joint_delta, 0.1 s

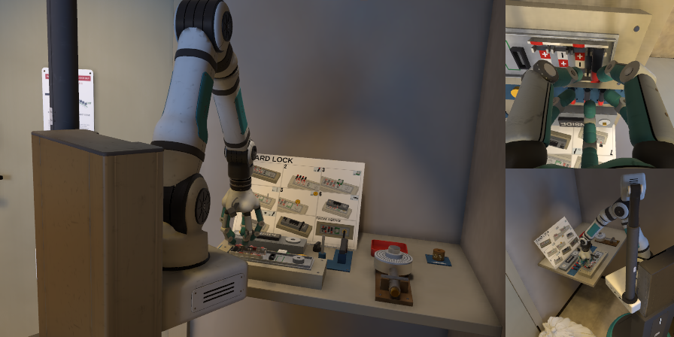R joints -29 15 127 0 30 -41, 452 221 88, 13 7 -99, 33 94 11, 40, tips 0 -28 147, 27 -9 146, 16 23 146, -17 23 147, -27 -9 147. Torso joints 709. Base. Camera -437 -701 528, 70 69 -19, 71 -70 5

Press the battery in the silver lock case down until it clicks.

R503505490486510504501t500500500i500500500m500500500r500500500l500500499 B500500500
